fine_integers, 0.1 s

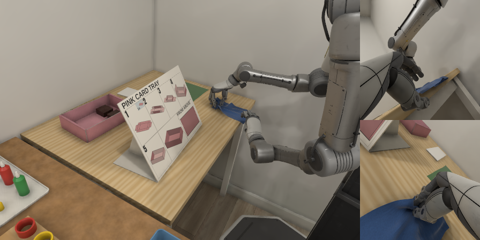R 586 -134 17, 0 0 -100, 80 60 0, 4, tips 16 37 135, 25 56 136, 6 59 135, -11 53 132. L 381 -118 12, 66 -57 -50, -38 32 -87, 50, tips 13 -17 134, 25 -84 136, 7 -84 136, -12 -85 131. Base. Camera -43 835 630, 57 -62 -54, -70 -71 7
58615,-13377,1674,-14088,-28048,55,443,1627,3704,13471,2540,5593,13557,600,5940,13522,-1128,5310,13186,38128,-11782,1207,-10093,21879,-12737,5005,1315,-1750,13404,2488,-8396,13570,675,-8353,13556,-1173,-8478,13092,0,0,0

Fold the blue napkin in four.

58416,-13441,1279,-14094,-28032,17,27,1717,4228,13448,2440,5093,13457,600,5440,13522,-1127,5253,13168,38163,-11788,1180,-10097,21883,-12733,4984,1296,-1736,13403,2490,-8381,13568,678,-8390,13558,-1177,-8502,13089,-10,5,1
